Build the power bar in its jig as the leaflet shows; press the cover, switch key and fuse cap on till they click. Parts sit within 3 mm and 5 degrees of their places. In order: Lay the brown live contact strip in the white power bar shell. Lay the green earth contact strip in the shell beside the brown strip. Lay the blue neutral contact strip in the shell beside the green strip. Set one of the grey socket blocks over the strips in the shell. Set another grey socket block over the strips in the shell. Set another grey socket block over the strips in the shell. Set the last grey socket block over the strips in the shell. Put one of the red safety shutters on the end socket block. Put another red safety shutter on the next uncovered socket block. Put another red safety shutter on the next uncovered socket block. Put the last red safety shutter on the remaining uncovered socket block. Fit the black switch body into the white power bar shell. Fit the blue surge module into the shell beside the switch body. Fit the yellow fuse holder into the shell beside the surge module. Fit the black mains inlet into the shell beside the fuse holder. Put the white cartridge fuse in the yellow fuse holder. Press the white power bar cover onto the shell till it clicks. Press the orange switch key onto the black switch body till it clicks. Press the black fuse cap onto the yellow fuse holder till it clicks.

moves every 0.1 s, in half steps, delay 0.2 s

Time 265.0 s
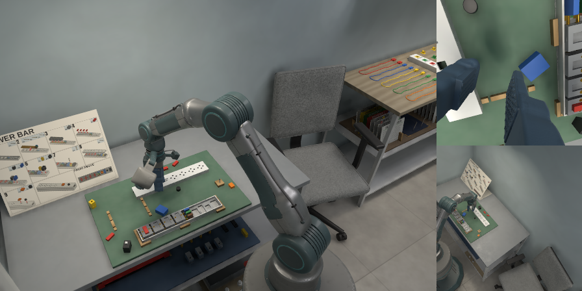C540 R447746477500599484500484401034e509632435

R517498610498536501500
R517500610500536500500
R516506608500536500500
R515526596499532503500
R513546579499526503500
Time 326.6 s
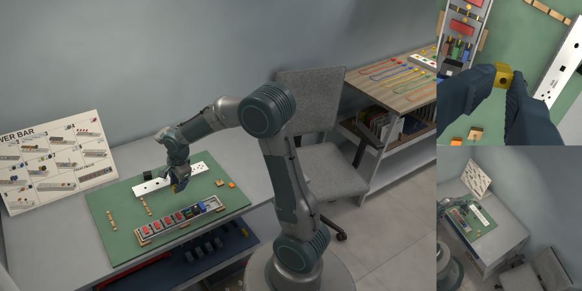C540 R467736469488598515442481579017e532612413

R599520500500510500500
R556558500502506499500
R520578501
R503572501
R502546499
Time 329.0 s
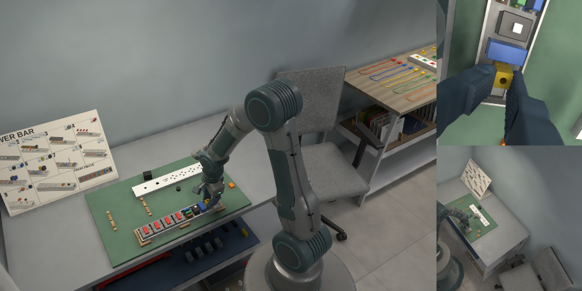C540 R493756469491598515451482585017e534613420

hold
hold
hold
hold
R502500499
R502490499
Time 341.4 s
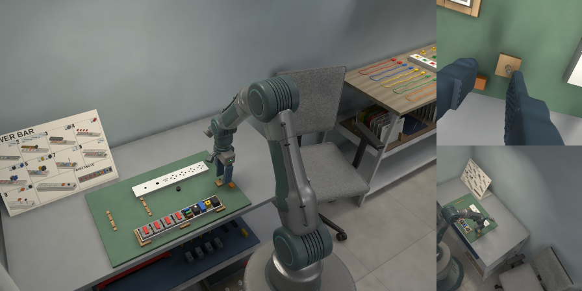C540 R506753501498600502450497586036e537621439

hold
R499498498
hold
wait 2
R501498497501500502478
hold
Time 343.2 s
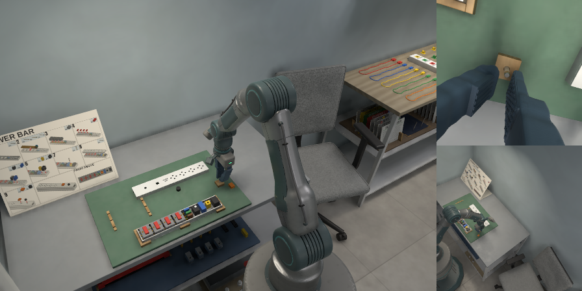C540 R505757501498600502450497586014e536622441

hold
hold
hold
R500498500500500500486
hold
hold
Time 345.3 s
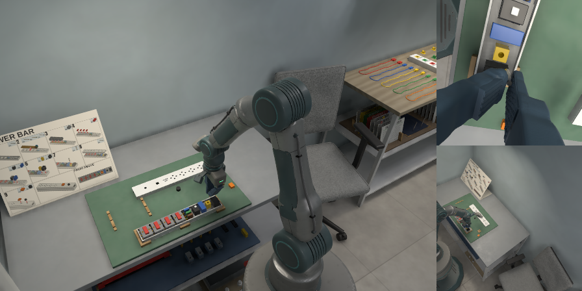C540 R496748470495599509449489586004e539611418

hold
hold
hold
hold
R500506500503500501500
R500512500504500502500
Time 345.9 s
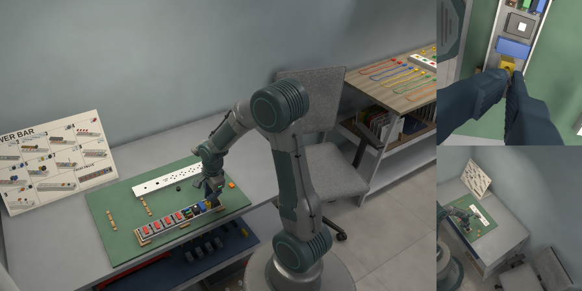C540 R495750468494599508449490586004e537611417

R501514497
R502512499
R500512500
R500510500
R502504499
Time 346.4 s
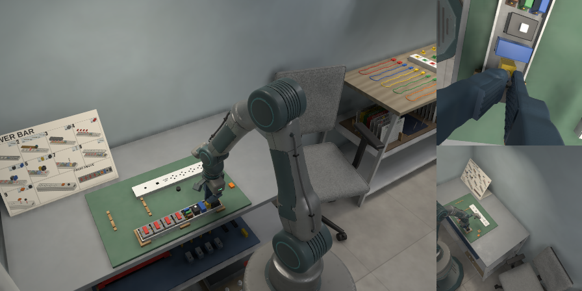C540 R495753468493599510449488585004e536612419

hold
hold
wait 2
R502498499500500500540
R502498499500500500540
R502498499500500500540
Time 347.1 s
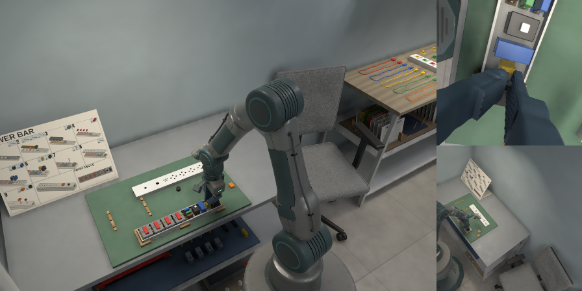C540 R495755468493599510449488585004e535613420

R502498499500500500540
R502498499500500500519
hold
hold
hold
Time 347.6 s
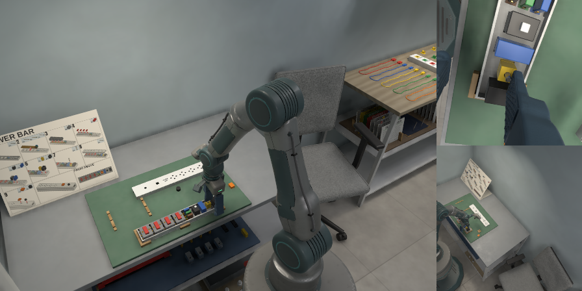C540 R495755468494599510449488585062e535613420

R497484502
R491460508
R474448525499500498500
R450458547496500498500
R428478569495500496500
R419492577495500496500
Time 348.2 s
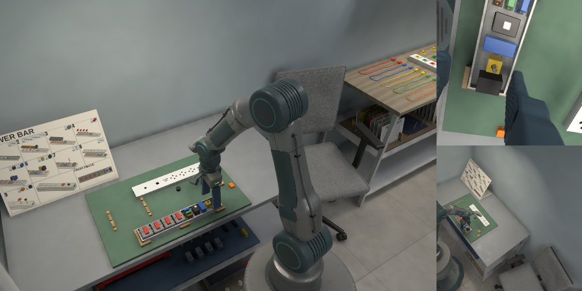C540 R490747472494599509449489586062e537612418

R418496578495502496500
R418496578496502498500
R418498578496500498500
R418500578494500499500
R424512574
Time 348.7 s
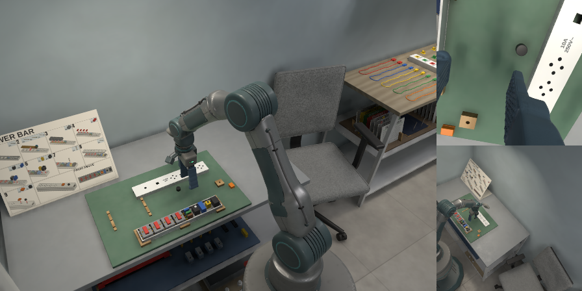C540 R468745493498600503450496586062e523622432

R435532564497502499500
R454546543
R477550523500500500500
R493536507
R498516501
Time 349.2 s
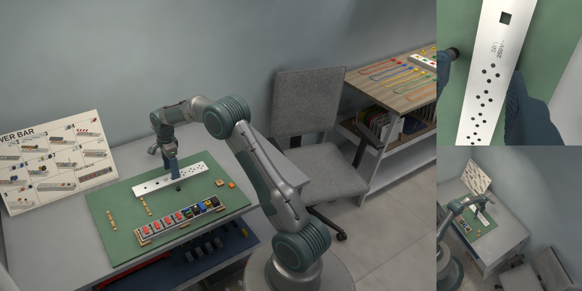C540 R451753509500600499450501587062e509641447

hold
hold
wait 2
R504508499
R504520499
R503528498
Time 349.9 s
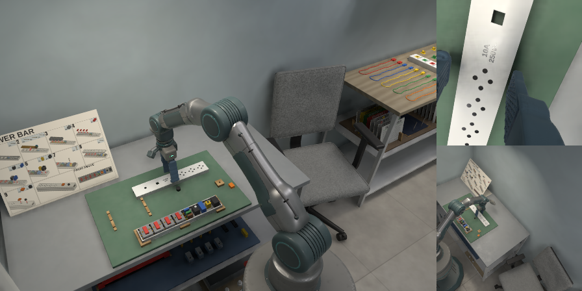C540 R450757509500600499450501587062e507644449

R502528499
R502518499
hold
hold
hold
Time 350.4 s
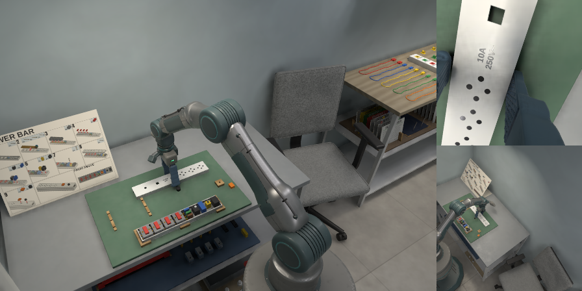C540 R451763509500600499450501587062e505647451

hold
R502496499500500500487
hold
hold
hold
hold
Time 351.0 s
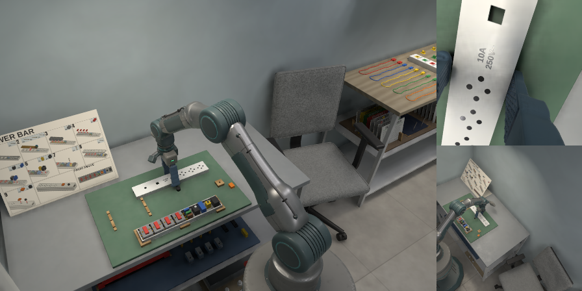C540 R451763509500600499450501587058e505647451

hold
R501480497
R502450496500496500500
R505428487500482500500
R511426470500460500500
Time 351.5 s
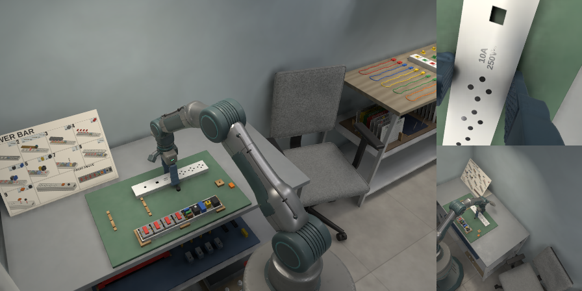C540 R451761509500600499450501586057e506646450

R517440457500444500500
R518460452500434500500
R517478450499432498500
R517488450499432498500
R518492449499430498500
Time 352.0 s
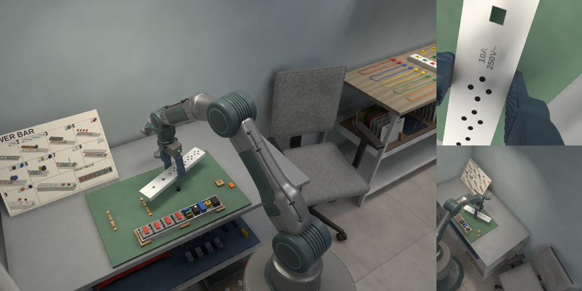C540 R454746500500600500417500555057e511634442

R518494449497430499500
R518496449497430499500
R518498452500432500500
R519496450500432500500
R518496449499432498500
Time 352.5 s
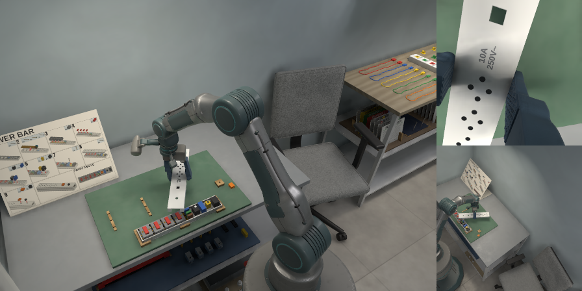C540 R458745487500600500400500493057e515627434

R518498449499430498500
R517498450499430498500
R517496450497432499500
R518496452498432501500
R519496450500430500500
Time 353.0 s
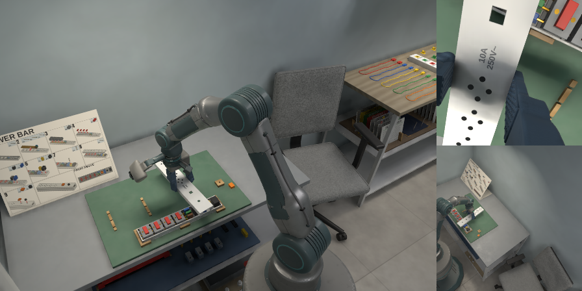C540 R463745473500600500424501434057e519621426

R518498449499430498500
R518498449499432498500
R518498452499432498500
R518496452500430500500
R518498449498430501500
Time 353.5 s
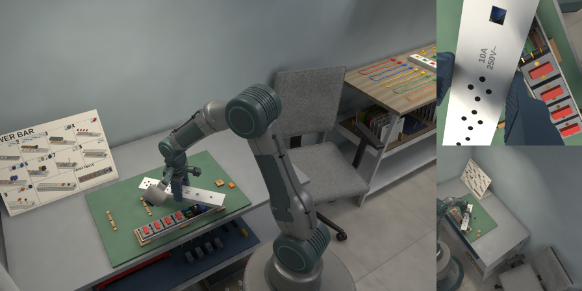C540 R467745460500600500479500402057e523617419

R518504452497434499500
R517512454499438498500
R513524462500448500500
R511536473500464500500
R507532485499482498500
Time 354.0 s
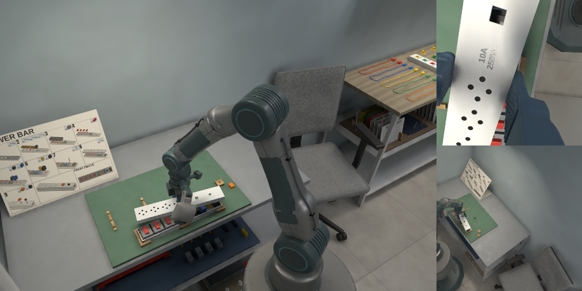C540 R472748448500600500540500408057e526614413

R504516495500494500500
hold
hold
hold
hold
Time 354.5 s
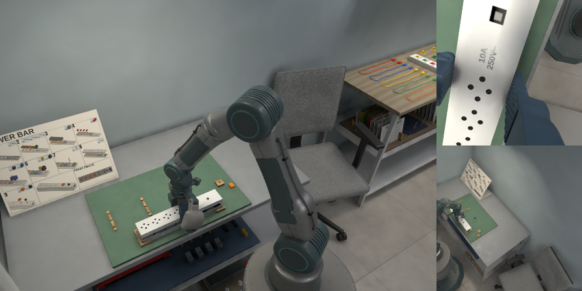C540 R473753445500600500551500414057e524615413

R500500500
R500506500
R502512499
R502514499
R502512499499500503500
R503508501
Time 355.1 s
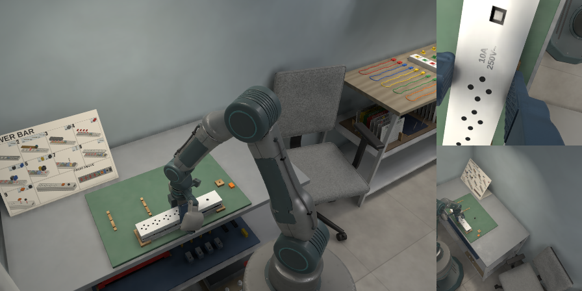C540 R472755445500600500551500414057e522616414

R503504501
hold
hold
hold
hold
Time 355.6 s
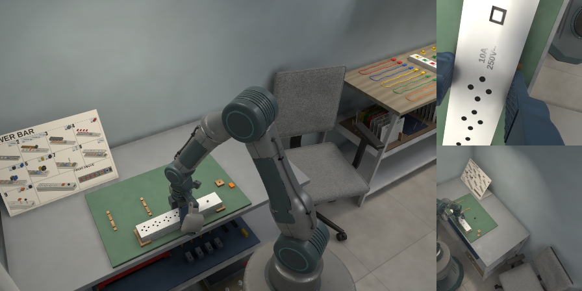C540 R472757445500600500551500414057e521616415

hold
hold
hold
hold
hold
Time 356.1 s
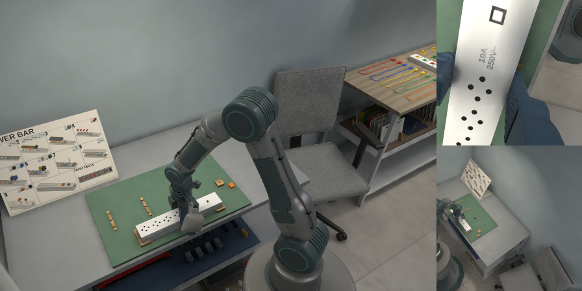C540 R472757445500600500551500414057e521616415

R502506499500500500500
R502512499
R502520499
R502524499
R503526501
hold
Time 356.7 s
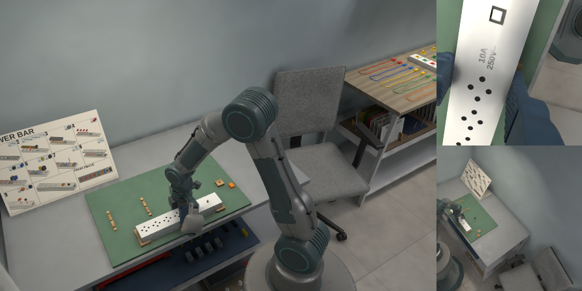C540 R472758445499600500551500414057e520617415

hold
R502522499
R502514499
R502504499
R502498499
R502492499
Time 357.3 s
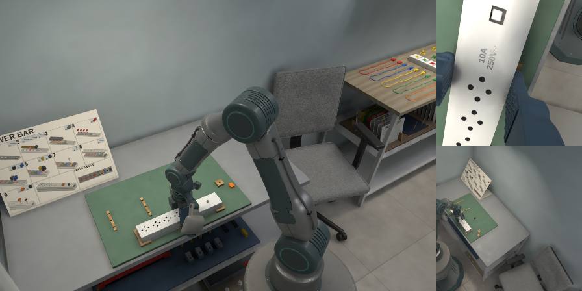C540 R472758445499600501551501414057e520617415

hold
hold
R503496501
R503498501
R503500501
hold
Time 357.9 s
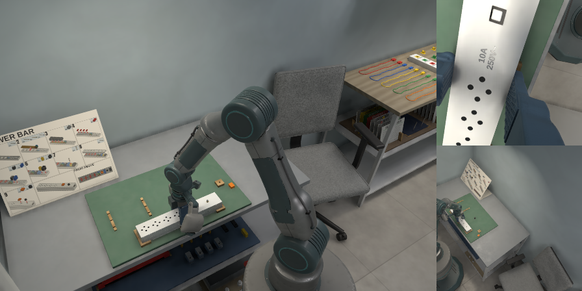C540 R472757445500600499551499414057e521617415

hold
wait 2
R502498499499500498510
hold
hold
R503500501500500500500
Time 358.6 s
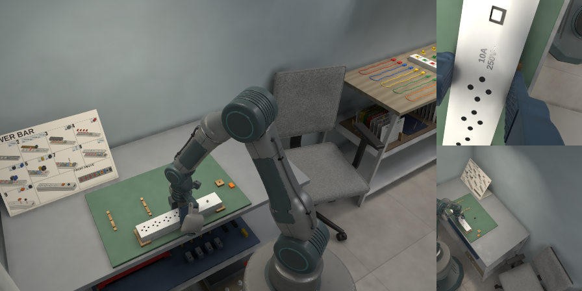C540 R472758445500600500551500414057e521617415

hold
R503498501500500500492
R503482501
R503454501
R515436514
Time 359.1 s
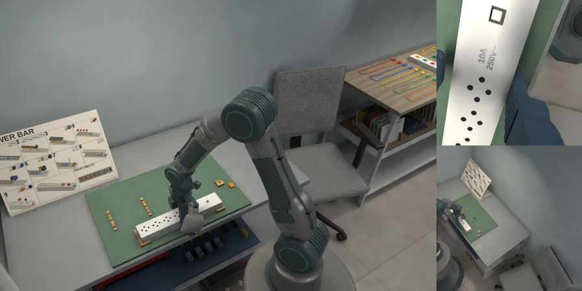C540 R472758445500600499551499414060e520617416

R538436537499500498500
R562454559495500496500
R577476573492500496500
R584494581492502496500
R588498583494502495500
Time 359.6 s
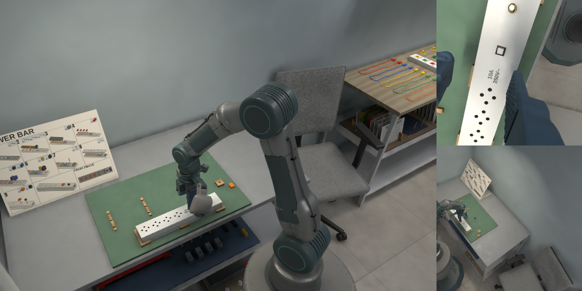C540 R481744454501600497551496414059e531612413

R588498583494500495500
R587498581494500495500
R585504582494500495500
R585508582495500493500
R577524573495500493500
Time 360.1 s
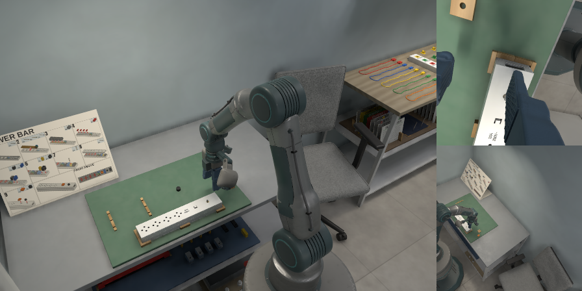C540 R503744477504599489550488414059e537614425

R564546558495500493500
R543560541
R522558521
R508542504
R502518499502500499500
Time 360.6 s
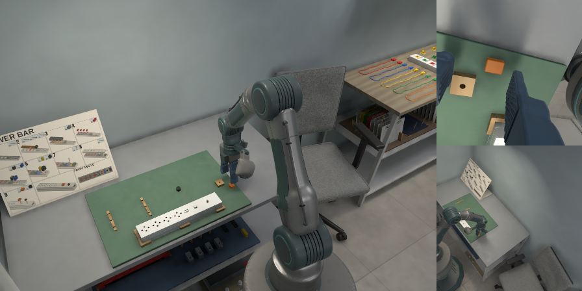C540 R519754493508598484550483415059e540621441

hold
hold
R501498497
hold
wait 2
R501498497500500500467
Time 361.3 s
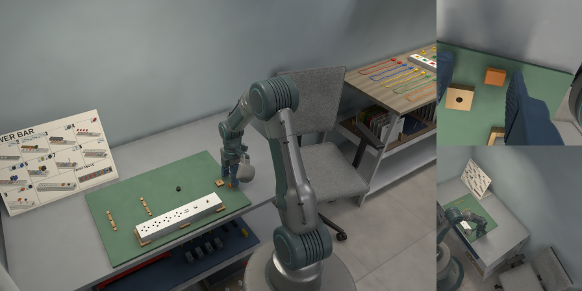C540 R519758493508599485550483415059e539623444

hold
hold
R500498500
hold
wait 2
R499502498
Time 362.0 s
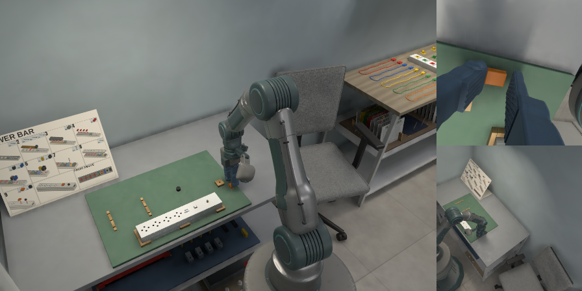C540 R519759493508598485550483415026e539624445

R499512498500498500500
R499524498
R501524497
R501512497
hold
hold
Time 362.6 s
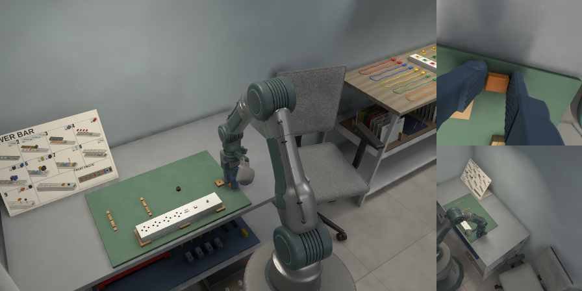C540 R519763493508598485550482415026e537626447

R501498497500500500489
hold
hold
hold
R498480497
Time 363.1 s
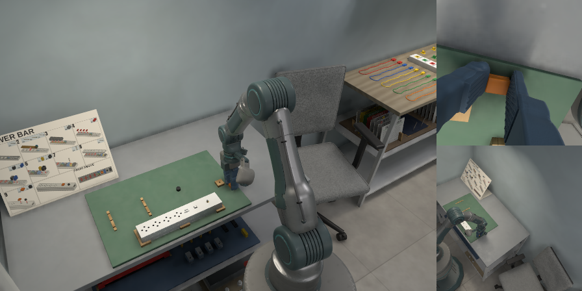C540 R519763493508598485550483415023e537626447

R494452495
R481430479500500500490
R458422456
R435436433499500498500
R420460419
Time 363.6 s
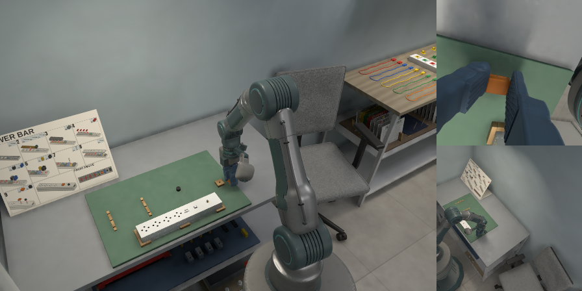C540 R518755492508598485550483415023e539622442

R413482412497500499500
R412494410496500501500
R414500413496500501500
R419500417496500501500
R434508431
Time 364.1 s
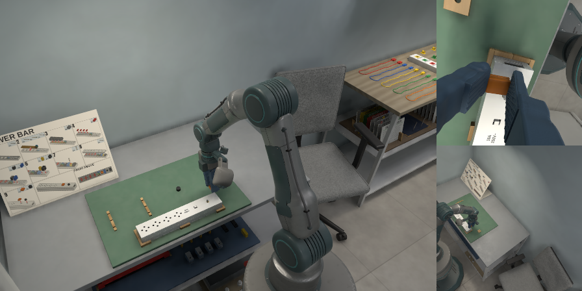C540 R497746471510598484550481415022e533616427

R457522454
R479526476
R493514490
hold
hold
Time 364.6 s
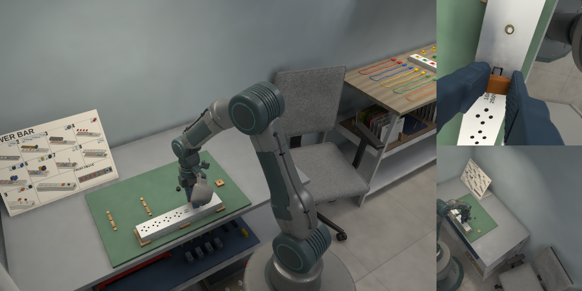C540 R483749456511598482550479416022e525617423

hold
hold
R508502504
R515506507
R512508507
R506508501
